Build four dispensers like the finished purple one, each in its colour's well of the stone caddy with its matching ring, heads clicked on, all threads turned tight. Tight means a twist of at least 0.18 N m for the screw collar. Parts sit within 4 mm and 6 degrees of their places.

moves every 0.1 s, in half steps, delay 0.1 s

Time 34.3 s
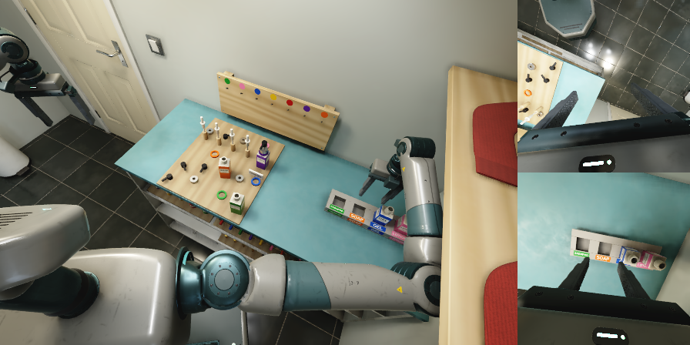C556 R604684351501600500592499461068e594639269 L342651401500600500400500490128e296597330

R337502552500486502500
R335500553500488502500
R335502553500488502500
R335502553500486502500
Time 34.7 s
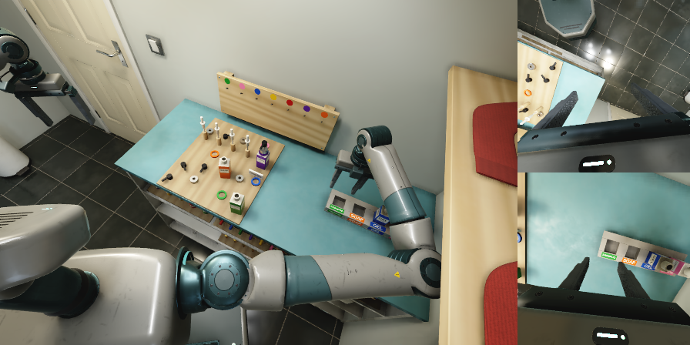C556 R582684359501600500594499467068e594637275 L342651401500600500400500490128e296597330

R335502553500486502500
R335502553500486502500
R335500551500486504500
R335500551500486504500e464468627
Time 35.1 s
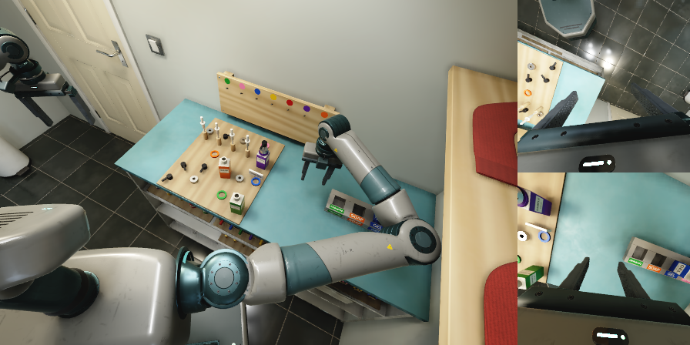C556 R556685368501600500597499474068e593633291 L342651401500600500400500490128e296597330

R335500551500488502500
R337500554502488502500
R337500552502488502500
R337500552502486502500
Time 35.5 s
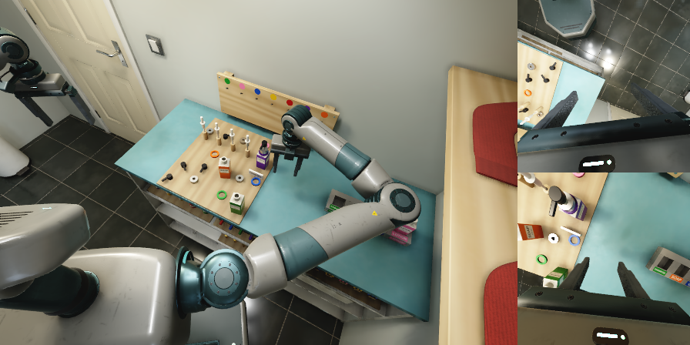C556 R530685377501600500598499481068e587628311 L342651401500600500400500490128e296597330

R337500552500486502500e415470641
R337500552500486500500
R339500552500488500500
R341500550502488502500
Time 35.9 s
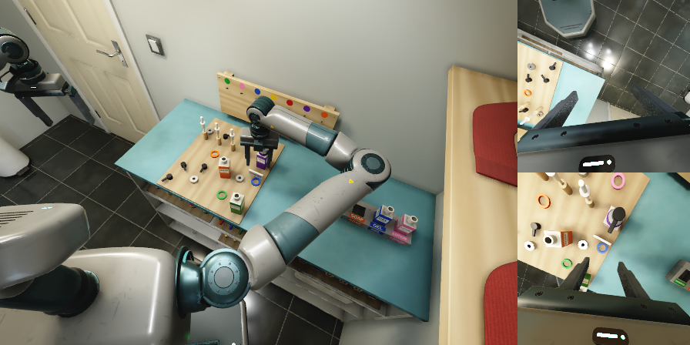C556 R504685386501600500599499489068e574623334 L342651401500600500400500490128e296597330

R347500548502490502500
R364504544e393488597
R386514536
R417522525
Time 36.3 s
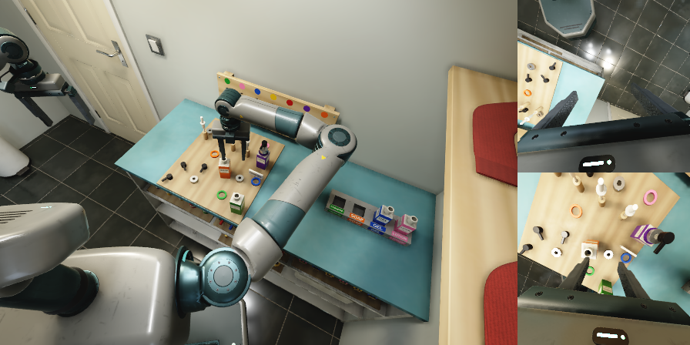C556 R478686395500600500600499494068e553620355 L341651401500600500400500490128e295596330

R449524513502498500500
R473520508
R490512501
hold
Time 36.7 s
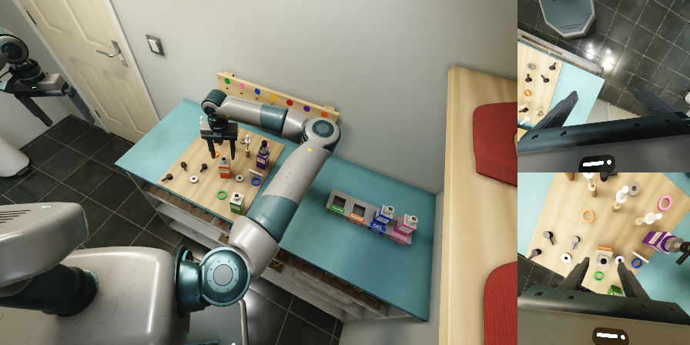C556 R471690397501600500600499494068e548622360 L341651401500600500400500490128e295596330

R500500498500500502500
hold
hold
hold
